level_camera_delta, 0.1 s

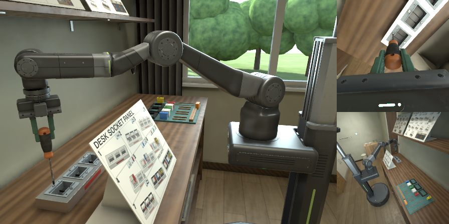R -379 315 706, 0 100 0, 87 0 49, 31. Base. Camera 541, 0 32 95, 100 0 0

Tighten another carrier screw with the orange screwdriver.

R501501500500457500491 B500500500
